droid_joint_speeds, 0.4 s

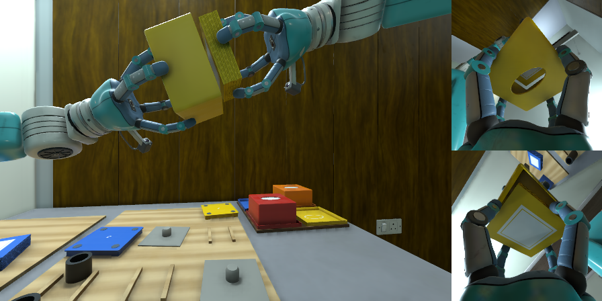R joints 108 63 -82 103 -18 33 41, 448 -4 384, 3 94 -35, -100 6 8, 100, tips 0 -58 124, 53 0 124, 0 56 124, -54 0 123. L joints 56 58 -46 106 11 37 -14, 454 85 344, 0 -93 36, 100 0 1, 115, tips 0 64 124, 62 0 125, 0 -64 124, -63 0 125. Torso joints 377. Base. Head 0 0. Camera 168 0 241, 100 0 0, 0 -100 0

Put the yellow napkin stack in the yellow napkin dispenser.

[-0.01, -0.11, -0.02, -0.05, -0.03, -0.07, -0.01, 0.33, 0.000, 0.000, 0.000, 0.000, 0.000, 0.000, 0.000, 0.000, 0.000, 0.000, 0.000, 0.000, 0.00, 0.00, 0.00, 0.00, 0.00, 0.00, 0.00, 0.21, 0.000, 0.000, 0.000, 0.000, 0.000, 0.000, 0.000, 0.000, 0.000, 0.000, 0.000, 0.000, 0.000, 0.000, 0.000, 0.000, 0.00, 0.00]
